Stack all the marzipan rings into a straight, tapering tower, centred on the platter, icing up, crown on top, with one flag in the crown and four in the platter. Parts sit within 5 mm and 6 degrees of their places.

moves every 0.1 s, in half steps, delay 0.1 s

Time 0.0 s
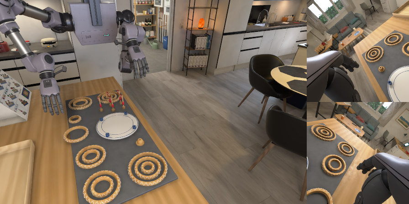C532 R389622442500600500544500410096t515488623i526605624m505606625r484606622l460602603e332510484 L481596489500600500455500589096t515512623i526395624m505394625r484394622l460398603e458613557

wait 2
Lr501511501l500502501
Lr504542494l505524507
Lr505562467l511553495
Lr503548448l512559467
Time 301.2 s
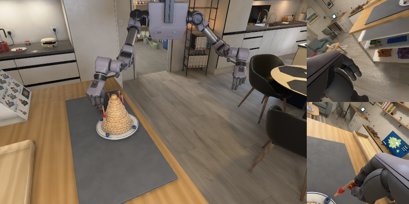C532 R438633448501600496473496404000t515540624i521551625m505550625r488542556l472540551e460599552 L642636529500600500531500595042t515481624i523424625m505425625r489460566l473462559e649603631

R499566498498496501500
R498532501498498501500
hold
hold
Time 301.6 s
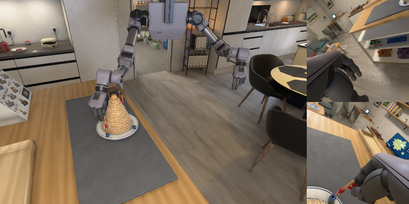C532 R438644447500600495476496403000t515540624i521551625m505550625r488542556l472540551e461599552 L643636529500600500531500595042t515481624i523424625m505425625r489460566l473462559e649603631

hold
hold
R500502500
R502506500
R501510502500500502500
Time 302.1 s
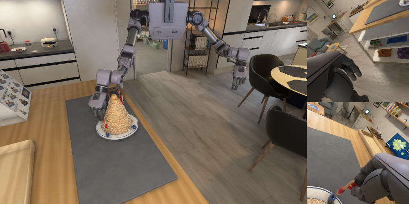C532 R438644447499600495476495403000t515540624i521551625m505550625r488542556l472540551e461600552 L642636529500600500531500595042t515481624i523424625m505425625r489460566l473462559e649603631

R501512502
R502512500
R502510499
R500510500
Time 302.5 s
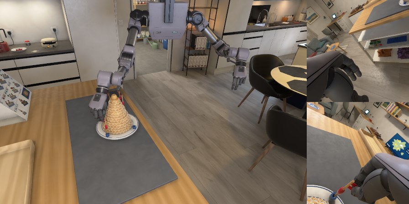C532 R438647447499600495476495403000t515540624i521551625m505550625r488542556l472540551e461600553 L643636529500600500531500595042t515481624i523424625m505425625r489460566l473462559e649603631

R500510500
R500512500
R500512500498500500500
R500512500
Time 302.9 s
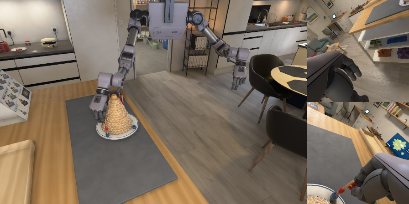C532 R438649447499600495476495403000t515540624i521551625m505550625r488542556l472540551e462600553 L643636529500600500531500595042t515481624i523424625m505425625r489460566l473462559e649603631

R500512500
R500510500
R500508500
hold
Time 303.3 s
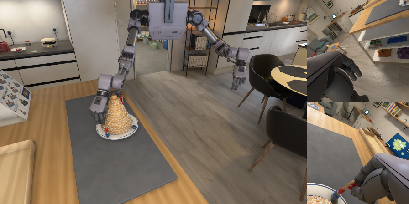C532 R438651447499600494476494403000t515540624i521551625m505550625r488542556l472540551e462600553 L643636528500600500531500595042t515481624i523424625m505425625r489460566l473462559e649603631

hold
hold
Rt501508498i500495498m500498499
Rt500502500i500499500m500499500
Rt500499500i500501500m500501500
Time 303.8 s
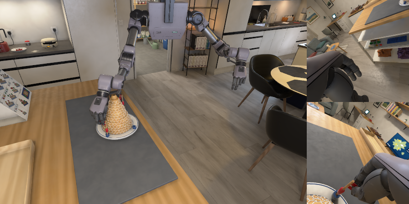C532 R438652447499600494476494403000t515539624i521551625m505551625r488542556l472540551e462600553 L642636529500600500531500595042t515481624i523424625m505425625r489460566l473462559e649603631

hold
Rt500499499i500501499m500501499
Ri500501500m500501500
Rt500497500i500504500m500503500
